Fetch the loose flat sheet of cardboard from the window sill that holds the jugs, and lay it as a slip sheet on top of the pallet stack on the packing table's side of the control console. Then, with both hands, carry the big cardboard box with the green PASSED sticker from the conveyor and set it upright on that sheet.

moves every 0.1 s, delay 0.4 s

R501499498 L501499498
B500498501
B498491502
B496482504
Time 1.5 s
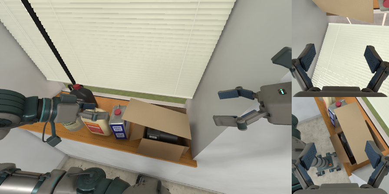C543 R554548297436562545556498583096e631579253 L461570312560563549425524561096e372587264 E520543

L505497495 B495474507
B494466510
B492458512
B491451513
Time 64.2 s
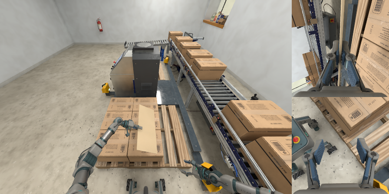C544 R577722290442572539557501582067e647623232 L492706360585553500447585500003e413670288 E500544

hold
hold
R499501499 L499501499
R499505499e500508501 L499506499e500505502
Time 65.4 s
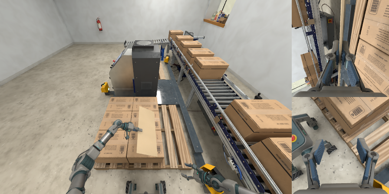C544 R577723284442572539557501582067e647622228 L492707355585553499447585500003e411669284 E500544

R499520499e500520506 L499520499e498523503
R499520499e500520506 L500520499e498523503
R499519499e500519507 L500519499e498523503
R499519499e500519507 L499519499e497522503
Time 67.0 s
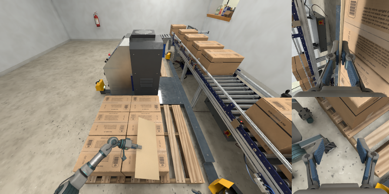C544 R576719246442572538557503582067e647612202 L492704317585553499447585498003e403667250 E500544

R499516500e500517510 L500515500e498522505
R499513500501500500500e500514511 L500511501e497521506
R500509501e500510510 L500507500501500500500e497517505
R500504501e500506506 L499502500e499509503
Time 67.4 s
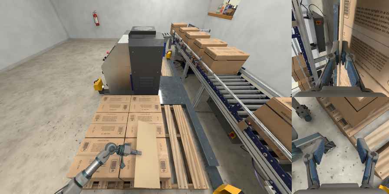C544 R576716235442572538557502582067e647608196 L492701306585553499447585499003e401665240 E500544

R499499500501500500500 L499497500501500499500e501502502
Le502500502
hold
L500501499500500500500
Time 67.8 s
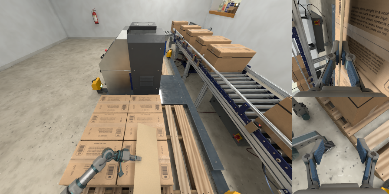C545 R576710225442572538557502582067e647602190 L492694295585553500447585499003e399662231 E500544

hold
L499500501
L498504506500500498500
L496509514500500495500
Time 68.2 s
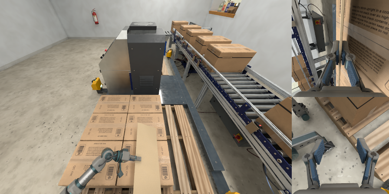C545 R576710225442572539557501582067e647602190 L492693296585553500447585500003e398662231 E500544

L494516525500500492500
L492521532501500490500
L492522531501499490500
L493521524501499490500
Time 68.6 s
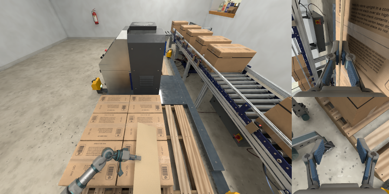C544 R576710225442572539557501582067e647602191 L491695298586551499449586500003e399663232 E500544

L495519515501499491500
L496516508500499492500
L496513504500499493500
L497509502500500495500
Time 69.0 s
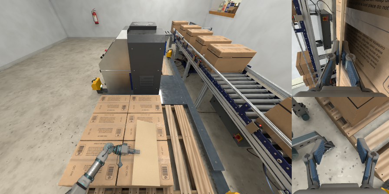C545 R576710225442572539557501582067e647602190 L488704311593537499463593500003e410667236 E500544

L499505500500500497500
hold
L499499499
hold
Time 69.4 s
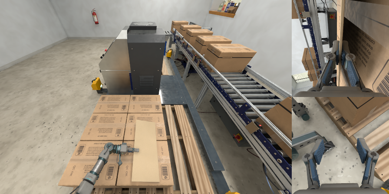C545 R576710225442572539557501582067e647602190 L487712314597526500474597500003e420668241 E500544

hold
hold
hold
L500498499501500500500
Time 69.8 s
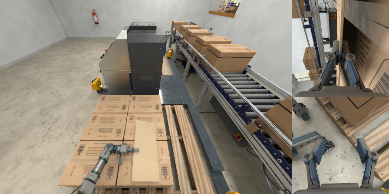C545 R576710225442572539557501582067e647602190 L487713315597524500476597500003e422668242 E500544

L500497499
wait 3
R499497501 L499499499500500503530
R498495504501499499500 L498499498500500507500
R497492508501498499500 L497498498500500511500
R496490512501497500500 L496499499500500515500
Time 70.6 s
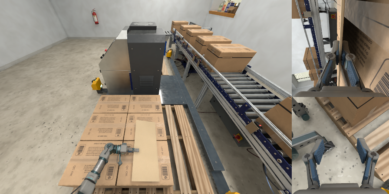C545 R576710225442572539557501582067e647602190 L487713315597524500476597500003e422668242 E500544

R494486517501496500500 L494499500500500518500
R493484520501496499500 L494500499500500519500
R492482523502495499500 L493500498500500518500
R492481523502495499500 L490499499499500516500
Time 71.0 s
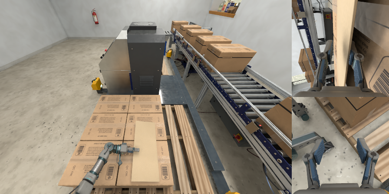C545 R575708227442572539556500583067e647601191 L486713314594534500466594500036e419667241 E500544

R493480523502495499500e499496507 L482499499499500513500
R492480522502495499500e498493513 L474498499500500509500e494497503
R491481522502495499500e498496510 L469494499500500505500e488492497
R492479522503495499500e500504501 L469483499501500503500
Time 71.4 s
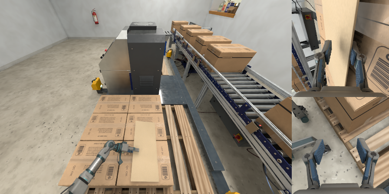C545 R573702236440572536550498587067e646599192 L484714314581558500442581501036e411662242 E500544

R493479521503496499500e501507497 L472473498
R494479522502496499500 L476462499501502501500
R493479521502496498500 L482459498505505501500
R494478520503496498500 L488463497509508501500
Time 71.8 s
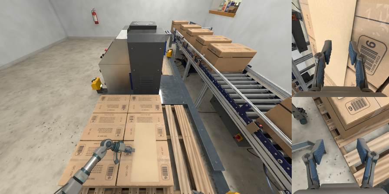C545 R570694246439572533543495590067e646595196 L474712314572569500431572500036e405658241 E500544

R494478519503496499500 L492469497511511501500
R494476520503495499500 L494471497513513502500
R496476519503496499500e499577475 L495472496514513502500
R498477517503497499500e493569487 L496472496514512502500
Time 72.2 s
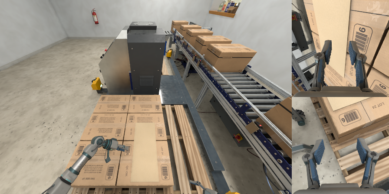C545 R567686256438572531537491593067e646597195 L463699314570572501429570505036e396652239 E500544

R495476517503496499500e491546505 L496472496513512502500
R494475517503495499500 L495472496514513502500
R494475517503496499500 L495472496514513502500
R495475517503496499500 L495473496514512502500
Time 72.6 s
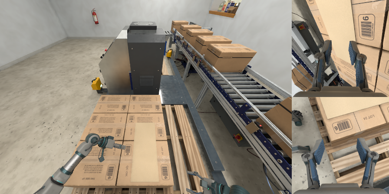C545 R565677266438572530531487594067e647615188 L460686313568573502430564531036e391647238 E500544

R496475517504496499500 L496473496514512502500
R496474517504496499500 L496472495514512502500
R496474516503496499500 L495471495514512502500
R496474516503496499500 L496472494514512502500
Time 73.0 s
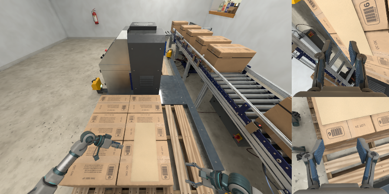C545 R563667275437572529524483595067e643630193 L458675312566575505436553556036e387643238 E500544

R496474515504496499500 L496472494514512503500
R496473515504497499500 L496472495514512503500
R497473515504497499500 L496472494514512502500
R497473515503496499500 L496472493514512502500
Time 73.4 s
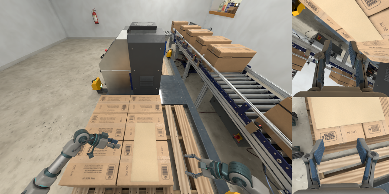C545 R561657282437572529518478596067e640636202 L456663311565575510447536577036e383639236 E500544

R497473514503496500500 L496472494515512503500
R497473514504496500500 L496472494515511503500
R498472514504497499500 L496472493514511502500
R497473513503497499500 L496472493514512502500
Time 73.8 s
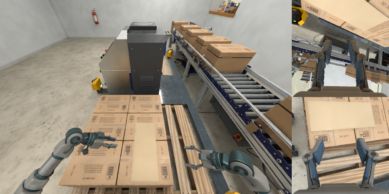C545 R560646290436571529512472595067e636638213 L455651309565575514461516591036e380634235 E500544

R497476512503497499500 L496472493515512503500
R498479510503497499500 L496473492515511503500
R499484507 L497475492513510502500
R499489504501499500500 L497478494511509502500
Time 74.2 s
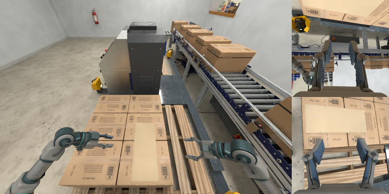C545 R559634296435571528506467594067e632636223 L453640306565574520478493597036e378631233 E500544

L499485496508506501500
R500497500 L500492498504503500500
L500496499
R500498499
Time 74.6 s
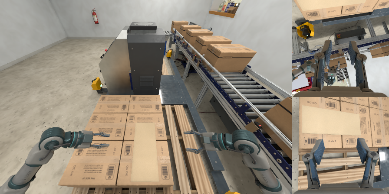C545 R558626301435571528502464593067e629634231 L451628303566571525495471596036e376627232 E500544

hold
hold
R500498499
R500494499 L500494498
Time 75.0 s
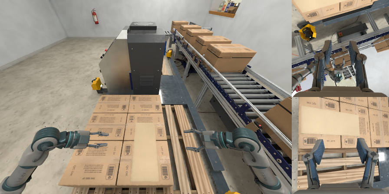C545 R558624302435570528501464593067e628633232 L451624303566570526501464593036e375626232 E500544

R500487498501500500500e498491501 L500487498501500500500e503493501
R500481498e498483498 L500481498e504486500
R500475497501500500500e497478498 L500476497e506482500
R500474498e496477499 L500474498e507481501
R500474499e495476499 L500473500501500500500e506479501
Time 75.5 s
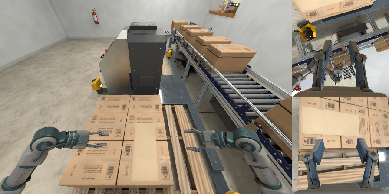C545 R558623302435570528501464593067e628633232 L451623303566570526501464593036e375626232 E500544

R500475499501500500500e496476499 L500475499e506479500
R500477499e496478498 L500477498e505480500
R500480499e496479498 L500480499e505481499
R500480499e496479498 L500480499e505480499
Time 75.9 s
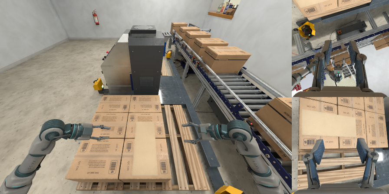C545 R558624312435570529501463593067e628635242 L451624313567570527501463593036e377630242 E500544

R500480499e496479498 L500479499e505480499
R500479499e495478499 L500479499e506480500
R500480499e495478498 L500481499e506480499
R501478499e495476498 L499478500e505478499
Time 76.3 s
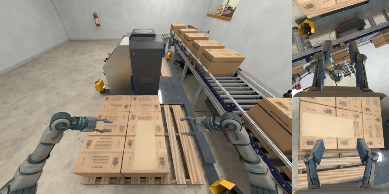C545 R558626323435570529501462593067e627636251 L451627324567569527501463593036e378632252 E500544

R500478499500500500500e495476499 L500478499e505477499
R500478499e495477499 L500478499e505478500
R500480500e496478499 L500480499e506479500
R500481500e496478499 L500481500e506480500
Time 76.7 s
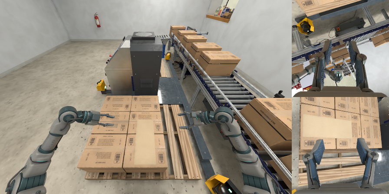C545 R558629334435570529501462593067e626637260 L451629335567569527501463593036e380634261 E500544

R500481499e496478499 L500480500499499500500e505479500
R500481499499500500500e496479499 L500481499e505480500
R500483499e495480499 L500483499e505481499
R500487500e496481497 L500487499e505482498
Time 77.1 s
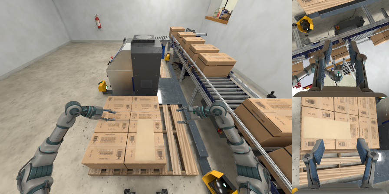C545 R558631344434570529501462593067e625638268 L451631344567570527501463593036e381635269 E500544

R500491500e497486498 L500491499500500500500e504487499
R500497499 L500497500
R500500500
hold
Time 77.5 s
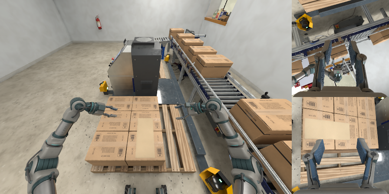C545 R558633352434570528501463593067e624638275 L451633353566570527501464593036e383635277 E500544

R500496499500500500500 L500496498500500500500
hold
B500500499
B497497493
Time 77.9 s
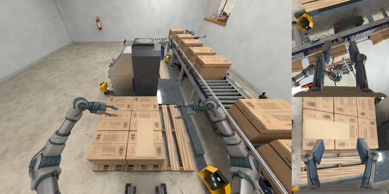C545 R558636355434570528501464593067e624638276 L451636356566570526501464593036e383635278 E500544

B493493481
B488488468
B483484456
B478480445
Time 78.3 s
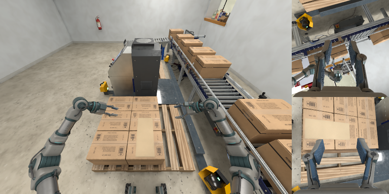C544 R558636355434570528501464593067e623637277 L451636356566570526501464593036e383635278 E500544

B475477437
B473476431
B471475427
B470475425
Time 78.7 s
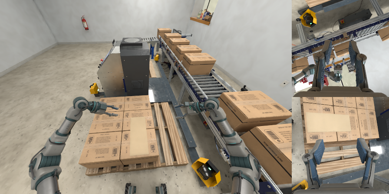C545 R560636355435571528501464593067e623637280 L453636355567570526501464593036e383635277 E500544

B471475427
B474477432
B476479439
B480482448
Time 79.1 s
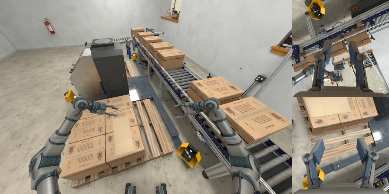C545 R559636355434570528501464593067e620637281 L452636355566570526501464593036e380635276 E500544

L496499499 B485486459
B489490472
B494495486
B500497493
